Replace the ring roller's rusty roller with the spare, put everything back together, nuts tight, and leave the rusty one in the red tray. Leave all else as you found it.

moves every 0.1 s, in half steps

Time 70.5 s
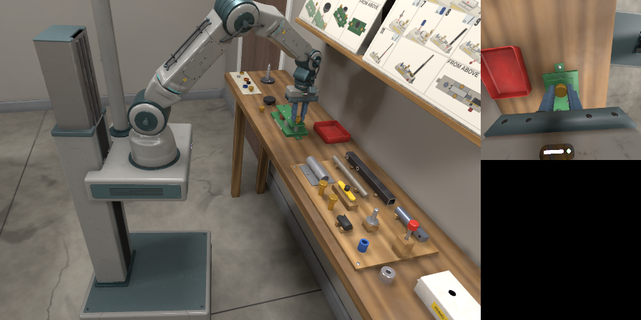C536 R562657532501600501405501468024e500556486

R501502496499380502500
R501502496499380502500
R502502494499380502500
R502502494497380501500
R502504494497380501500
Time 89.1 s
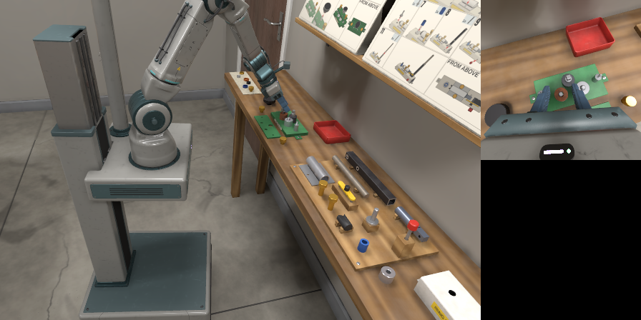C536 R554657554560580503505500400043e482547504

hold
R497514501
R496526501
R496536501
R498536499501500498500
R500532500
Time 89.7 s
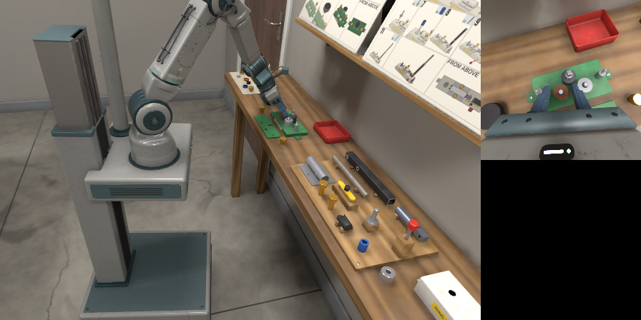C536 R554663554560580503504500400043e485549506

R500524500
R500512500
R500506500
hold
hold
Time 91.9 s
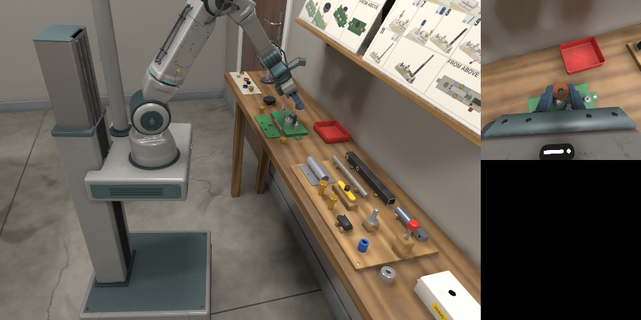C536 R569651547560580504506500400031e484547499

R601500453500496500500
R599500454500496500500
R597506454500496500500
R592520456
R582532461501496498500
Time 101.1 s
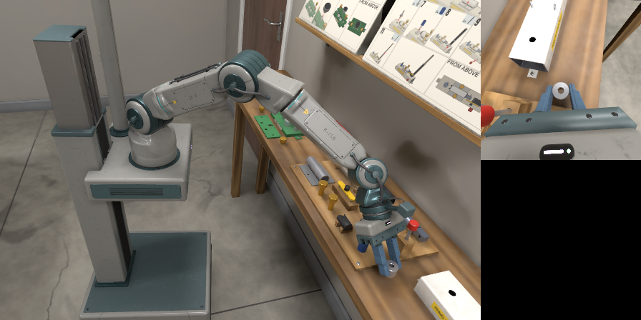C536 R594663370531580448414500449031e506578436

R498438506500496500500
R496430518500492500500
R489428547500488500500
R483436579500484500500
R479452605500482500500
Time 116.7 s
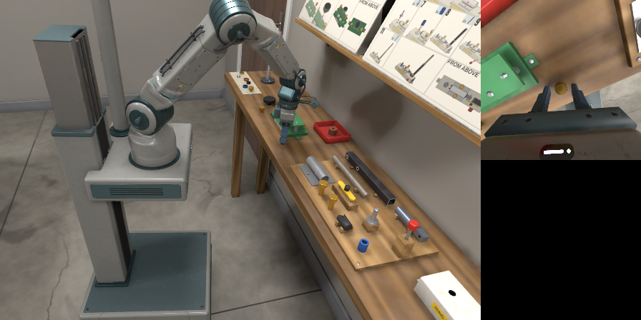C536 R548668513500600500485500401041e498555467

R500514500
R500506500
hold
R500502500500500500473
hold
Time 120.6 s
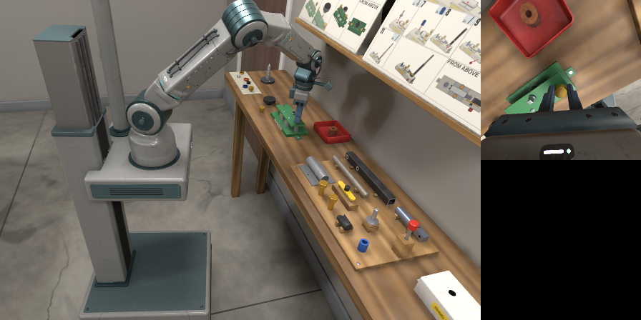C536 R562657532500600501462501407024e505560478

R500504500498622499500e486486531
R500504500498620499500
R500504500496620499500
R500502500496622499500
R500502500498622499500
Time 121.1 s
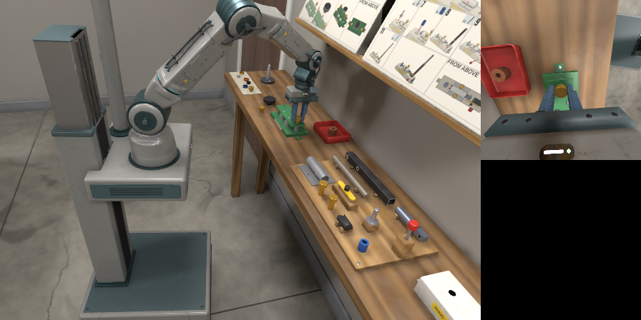C536 R562658532500600500401500486024e500556486

R500502500498622499500
R500502500498620499500
R500502500498620499500
R500502500498620499500
R500502500498620499500
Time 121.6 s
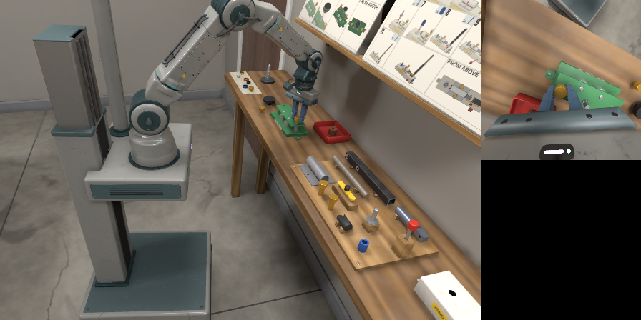C536 R562658531500600501438499579024e497554494

R500502500498620499500
R500502500496620499500
R500502500496620499500
R500502500496620499500
R500502500498620499500
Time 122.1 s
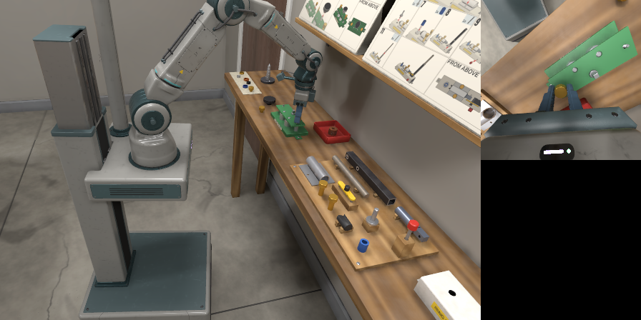C536 R562658531500600501527499596024e493553502

R500502500498620499500
R500502500498618499500
R499502502498618499500
R499500502498620499500
R499500502497620501500
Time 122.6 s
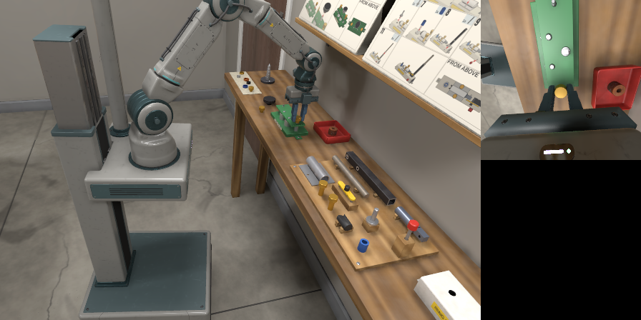C536 R562658531500600501599500515024e490553510

R499500502497620501500
R499500502498620499500
R499500502498620499500
R499500502498618499500
R499500502498612499500
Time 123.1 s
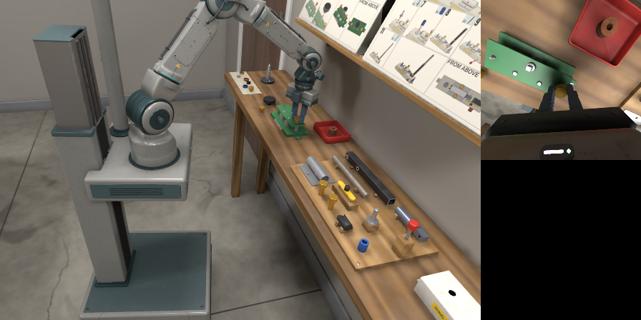C536 R562658531500600500563500422024e487555518

R499500502498574499500
hold
hold
hold
R499500502500498500510
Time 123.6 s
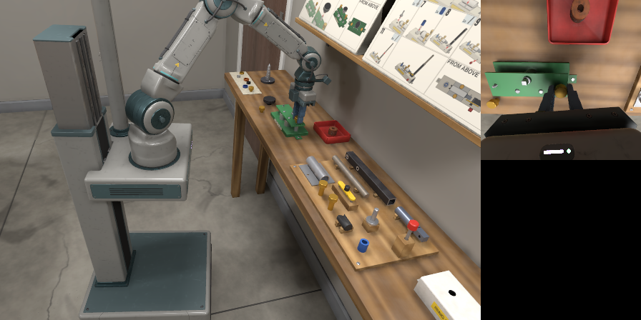C536 R562658531500600500535500406024e486556521

R499500502500490500508
R499500502499450502500
R500500500500408500500
R501500498500386500500
R499500497500382500500
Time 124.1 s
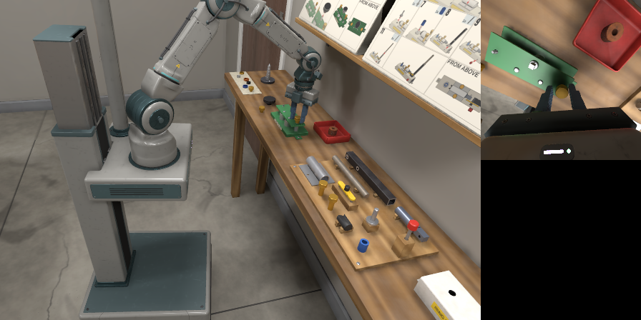C536 R562658532500600500577500436032e487555517

R501500498500380500500e515492461
R501500498502380501500
R501498498502380501500
R500500500501382503500
R500500500501382503500
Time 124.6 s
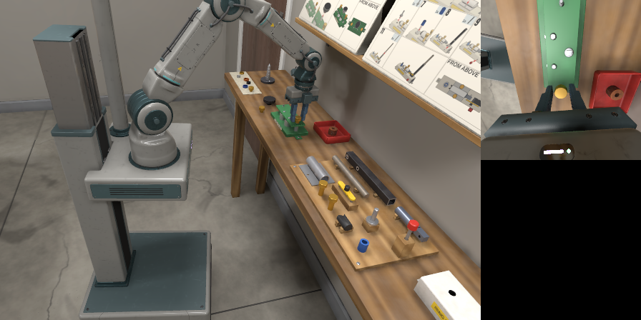C536 R562658532500600500590500543032e491553508

R500500500502380501500
R500500500502380501500
R500500500500380500500
R501500498500382500500
R500500500502382501500
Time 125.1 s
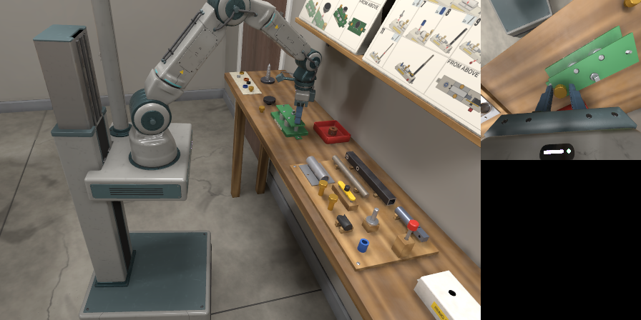C536 R562658532500600500509500600032e494553501

R501498498501382503500
R500500500501380503500
R500500500499380502500
R498500499500380500500
R500500500502382501500
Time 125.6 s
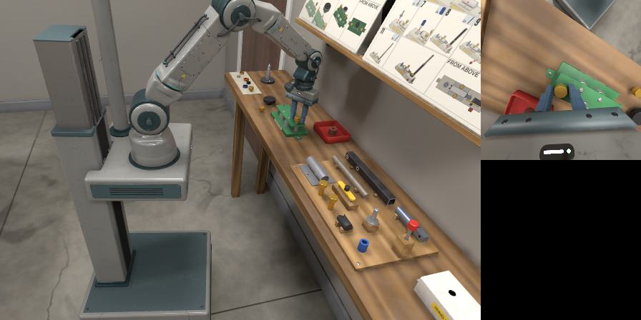C536 R562658532500600500418500558032e497554494

R501500498502382501500
R501500498501380503500
R500500500499380502500
R500500500500380500500e519514462
R500500500502382501500
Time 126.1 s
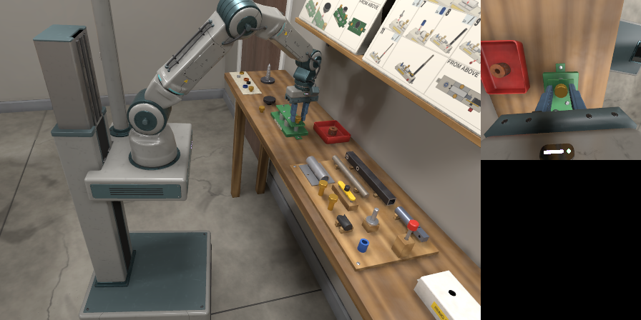C536 R562658532500600500409500459032e501557485

R501500498501382503500
R500500500501380503500
R500500500502380501500
R501500498502382501500
R501500498500382500500
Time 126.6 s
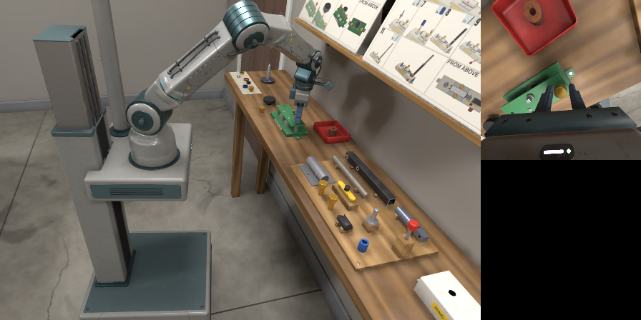C536 R562658531500600500488500401032e506561476

R500500500499380502500
R500500500501380503500
R500500500501388503500
R500500500502428501500
R500500500500470500500
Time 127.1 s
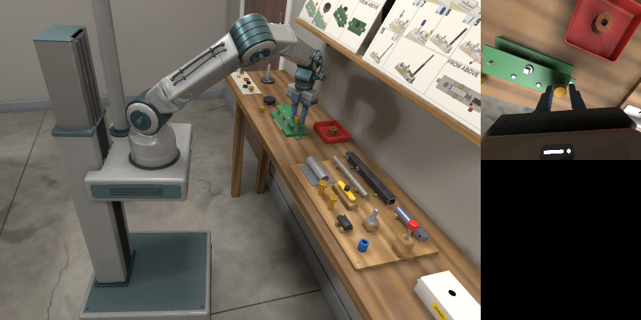C536 R562658531500600500566500425032e510567469

R500500500
R500500500500500500482
hold
hold
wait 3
R501500498500546500500
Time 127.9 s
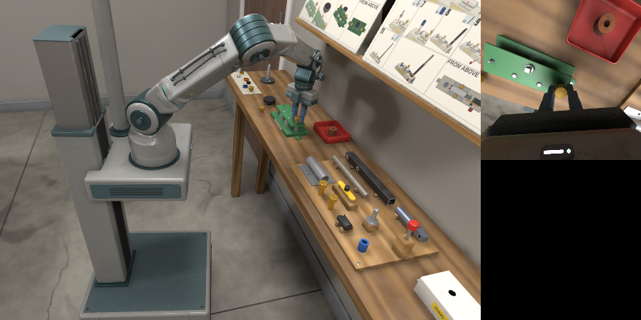C536 R562658532500600500567500426024e510567469

R501500498499594497500
R501500498499620497500
R501500498499622497500
R501500498498622499500
R501500498496622499500
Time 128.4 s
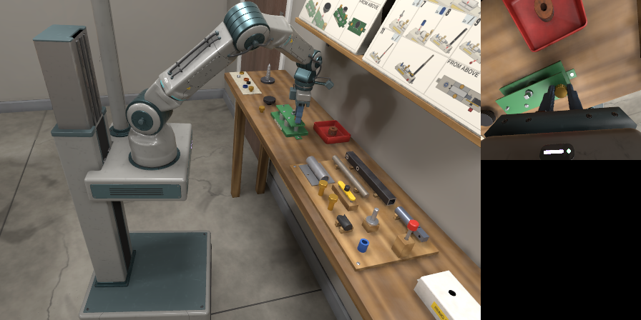C536 R562658532499600501481501402024e506561476

R501500498496620499500
R501500498496620499500
R501500498496620499500
R501498498496620499500
R500498500496620499500e486490531
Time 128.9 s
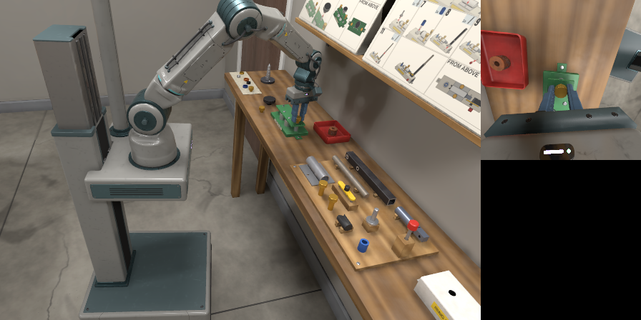C536 R562658532500600501406500467024e501557485

R500498500498620499500
R500498500498620499500
R500498500498620499500
R500498500498622499500
R500498500498622499500
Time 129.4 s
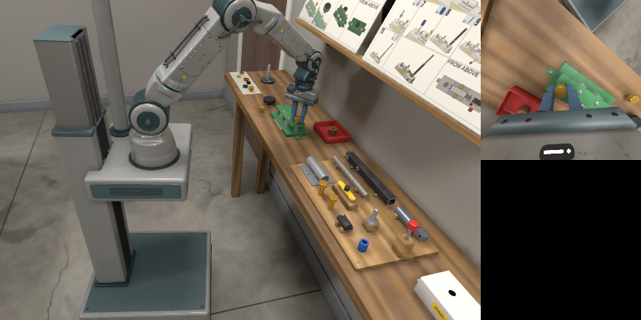C536 R562658532500600501418499557024e497555493

R500498500498620499500
R500498500498620499500
R500498500496620499500
R500498500496620499500
R500498500496620499500
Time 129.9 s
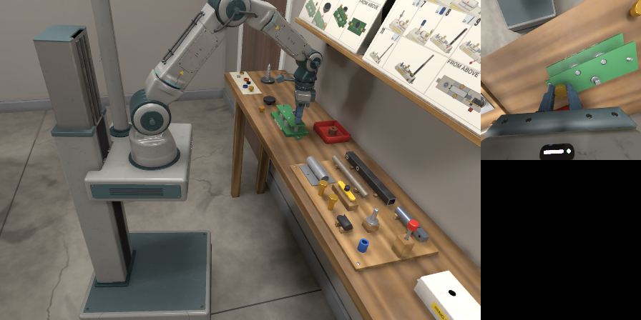C536 R562658531500600501519499598024e494553501

R500498500498620499500
R500498500498620499500
R500498500498620499500
R499498502498620499500
R499498502497620501500
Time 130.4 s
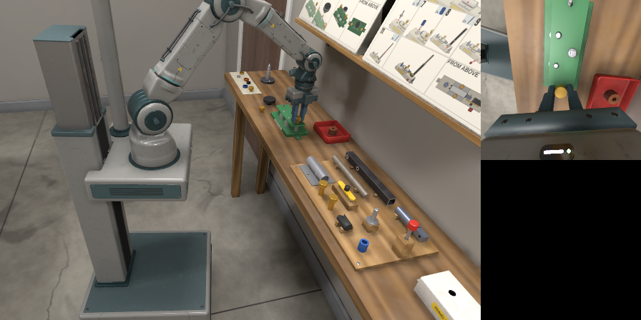C536 R562658531500600501594499533024e491553508

R499498502497620501500
R499498502497620501500
R499498502498620499500
R499498502498614499500
R499498502498576499500
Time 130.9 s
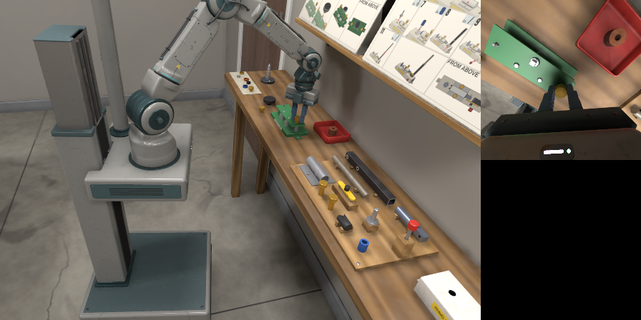C536 R562658531500600501576500436024e488555516

R499498502498532499510
R499498502500504500508
R499498502500488500500
R501500498500450500500
R501500498500408500500
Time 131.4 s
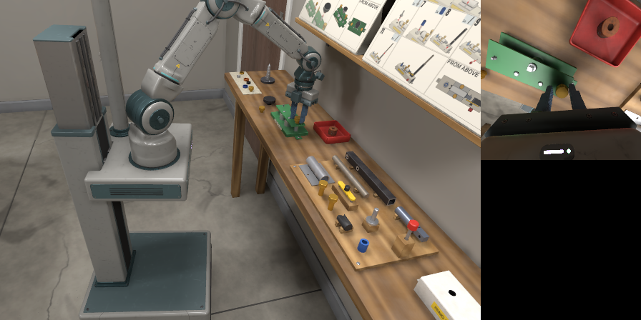C536 R562658532500600500576500434032e488555517

R501500498500384500500
R498500499500380500500
R498500499500380500500
R500500500501380503500
R501500498501380503500
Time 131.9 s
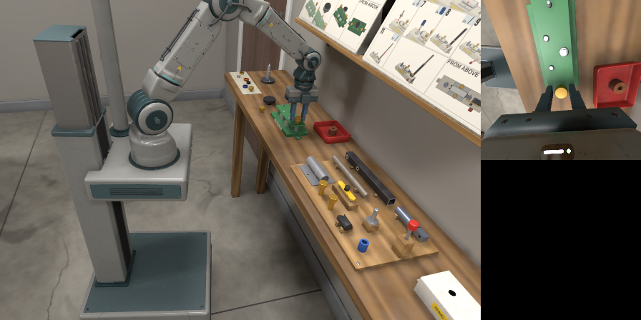C536 R562658532500600500595500531032e490553509

R501500498501380503500
R499500497502380501500
R500500500502380501500
R500500500500380500500
R500500500500380500500e516502465
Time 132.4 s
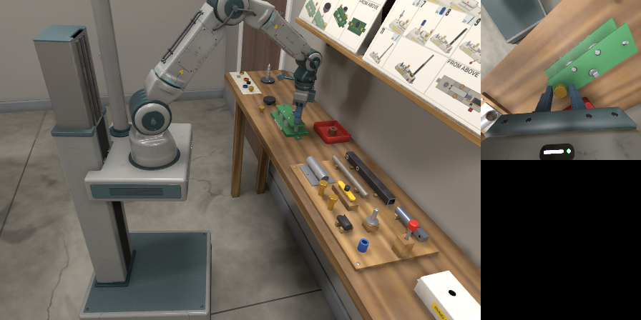C536 R562658532500600500521500598032e493553502

R501500498502380501500
R501500498501380503500
R500500500501380503500
R499500502500380500500
R501500498502380501500
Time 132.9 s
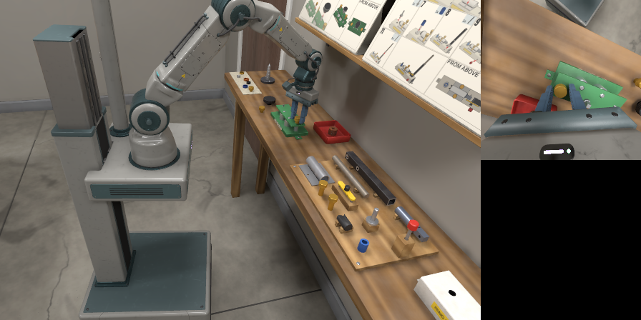C536 R562658532500600500426500567032e497554493

R501500498502380501500
R501500498499380502500
R500500500500380500500
R500500500502380501500
R501500498501380503500
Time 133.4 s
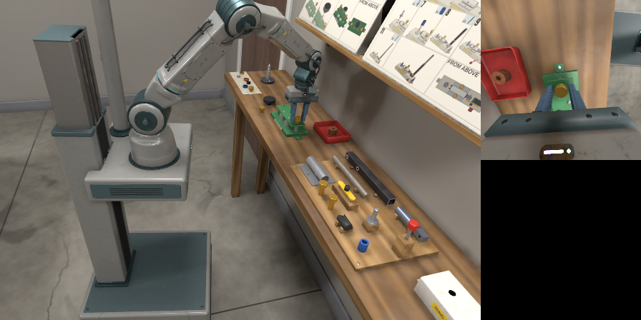C536 R562658532500600500405500470032e501557485

R501502498499380502500
R499502502500380500500
R500500500502382501500e521520461
R501500498501382503500
R501500498501380503500
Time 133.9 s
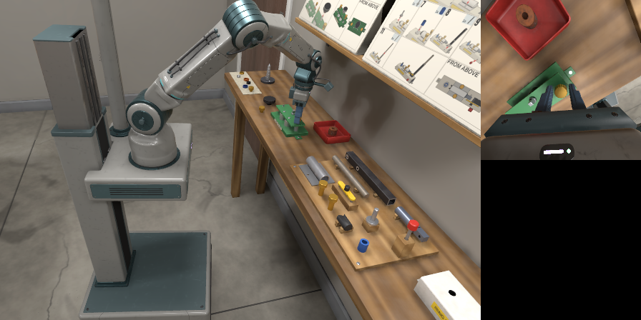C536 R562658531500600500478500403032e506561476

R499500502502380501500
R500500500502380501500
R501500498499388502500
R500500500499426502500
hold
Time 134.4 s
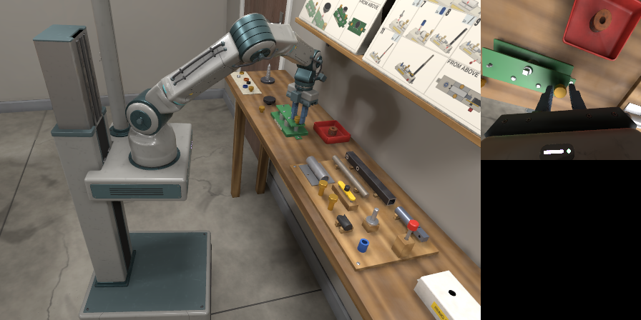C536 R562658531500600500565500424032e510567470

R500500500
R500500500500500500482
hold
hold
hold
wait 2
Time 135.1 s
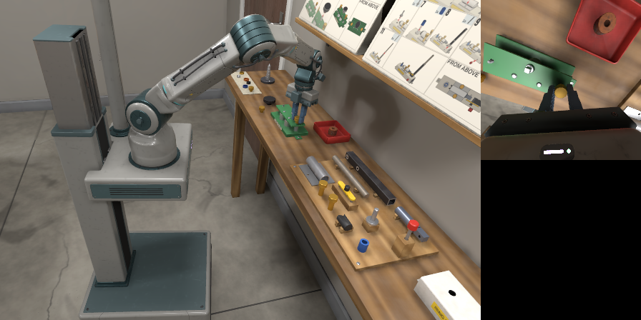C536 R562658532500600500567500426024e511567469

R501500498501546498500
R501500498499594497500
R501500498499620497500
R501500498499622497500
R501500498499620497500
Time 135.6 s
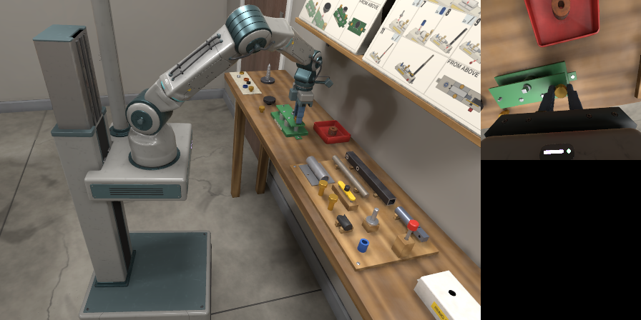C536 R562658532500600501501501400024e507562475

R501500498496620499500
R501500498496620499500
R500500500496620499500
R500500500496620499500
R500500500496620499500
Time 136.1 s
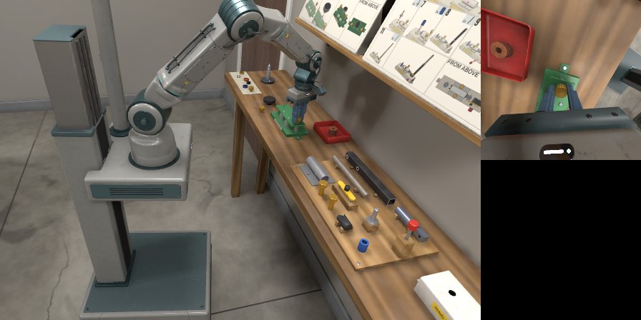C536 R562658532500600501414500448024e502557484

R500500500498620499500
R500500500498620499500
R500498500498620499500
R500498500498620499500
R500498500498620499500
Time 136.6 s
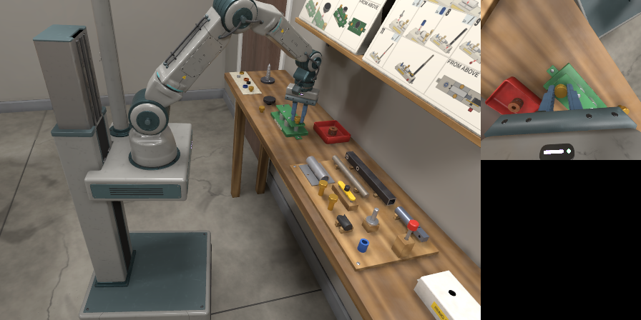C536 R562658532500600501412500548024e498555492

R500498500498620499500e488496525
R500498500498620499500
R500498500498622499500
R500498500496622499500
R500498500496620499500
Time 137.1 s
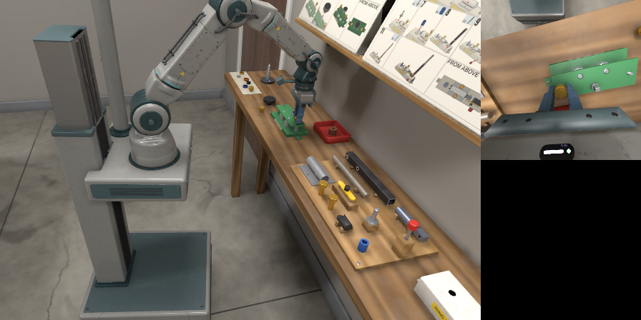C536 R562658531500600501499499600024e495554499

R500498500496620499500
R500498500498620499500
R500498500498620499500
R500498500498620499500
R499498502498620499500
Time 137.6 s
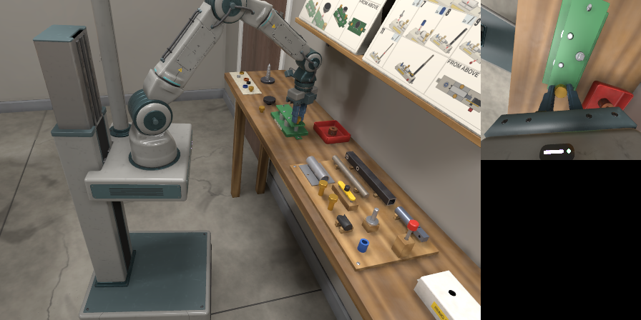C536 R562658531500600501586499551024e491553507

R499498502497620501500
R499498502497620501500
R499498502497620501500
R499498502498620499500
R499498502498612499500
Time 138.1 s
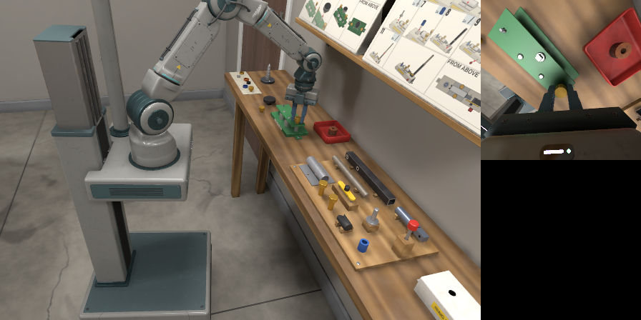C536 R562658531500600500588500452024e488555515

R499498502498576499500
R499498502498534499510
R499498502500504500508
R500498500500488500500
R501500498500448500500
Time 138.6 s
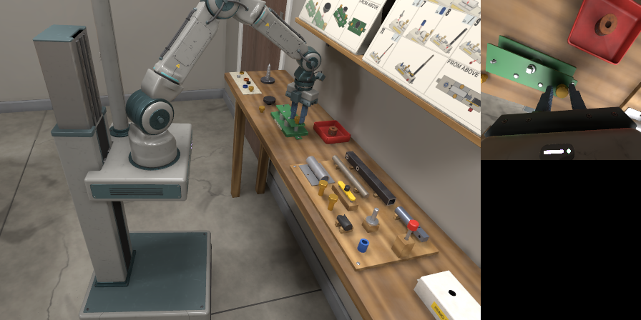C536 R562658532500600501568500427032e487555517

R501500498500408500500
R498500499500384500500
R499500497500380500500
R500500500502380501500
R501500498501380503500
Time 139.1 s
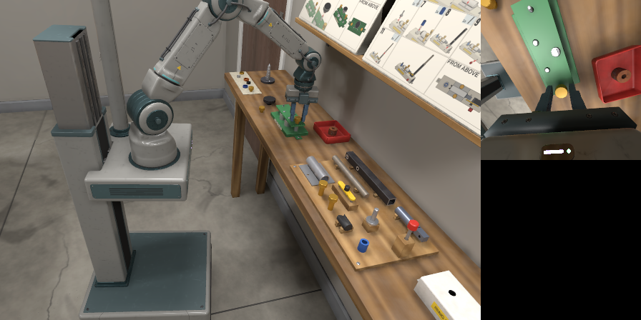C536 R562658532500600500599500510032e490554510

R501500498501380503500
R500500500500380500500
R500500500502380501500
R500500500502380501500
R501500498502380501500
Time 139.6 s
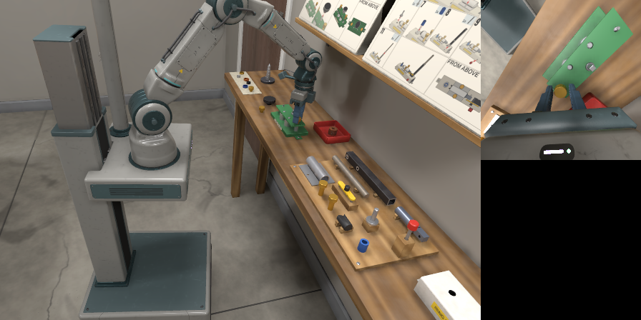C536 R562658532500600500550500587032e493553503

R500500500500380500500
R500500500499380502500e517504466
R500500500499380502500
R501500498501382503500
R499500497502380501500
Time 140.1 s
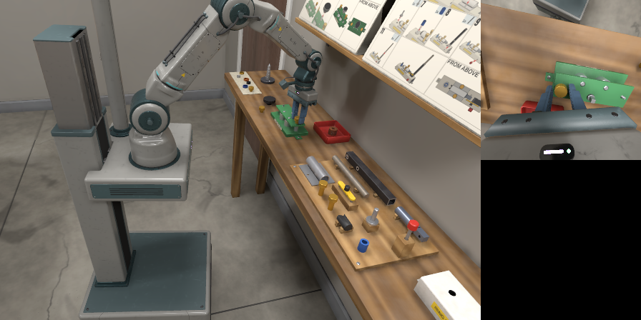C536 R562658532500600500442500581032e497554495

R501500498502380501500
R501500498502380501500
R500500500499380502500
R500502500500380500500
R500502500502380501500
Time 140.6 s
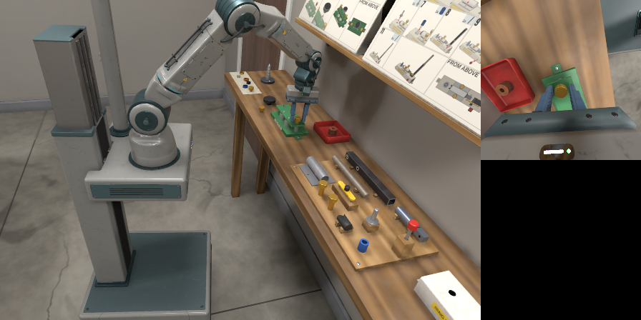C536 R562658532500600500400500490032e500556487

R500500500501380503500
R500500500499380502500
R500500500502380501500
R499500497502380501500e519520460
R501500498502380501500
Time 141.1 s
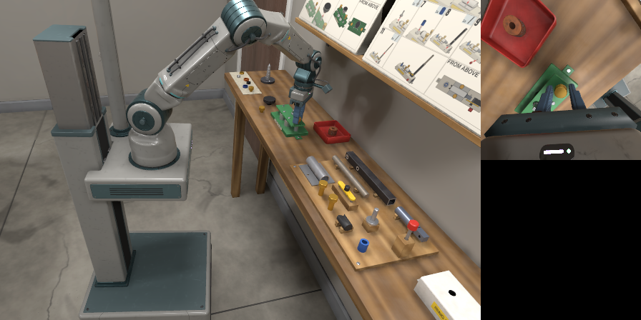C536 R562658531500600500459500409032e505560478

R502500501499380502500
R500500500499382502500
R500500500501382503500
R500500500502388501500
R500500500502426501500
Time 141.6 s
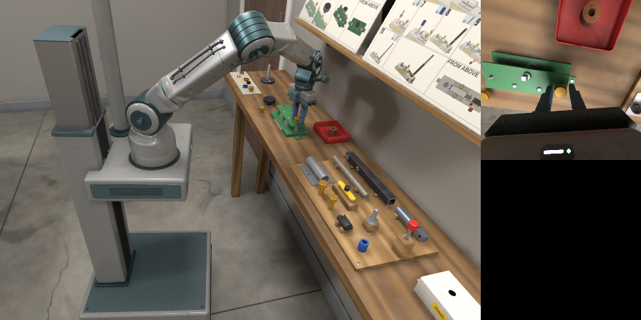C536 R562658532500600500556500417032e510566470

R500502500500468500500
R500500500
R500500500500500500482
hold
hold
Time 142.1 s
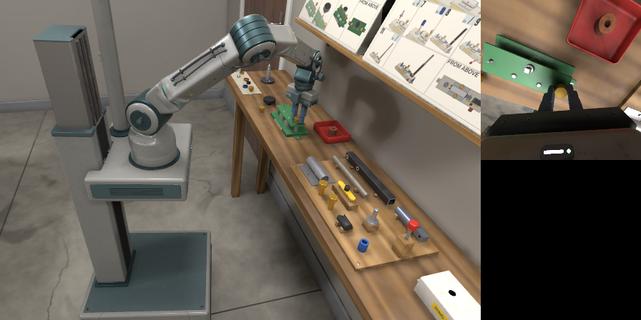C536 R562658532500600500567500426024e510567469

hold
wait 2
R501500498500548500500
R501500498498594499500
R501500498498620499500
R501500498499620497500
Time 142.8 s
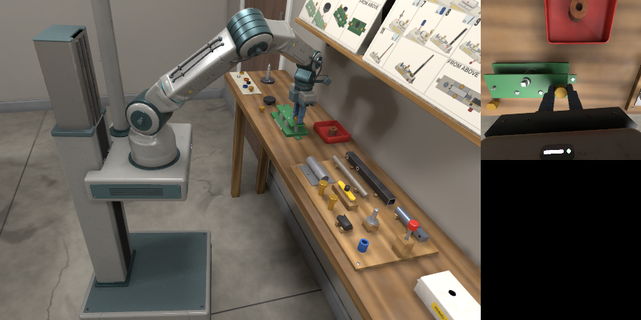C536 R562658532500600501523501403024e508564473

R501500498499620497500
R500500500496620499500
R500500500496620499500e483482532
R500500500496620499500
R500500500498620499500
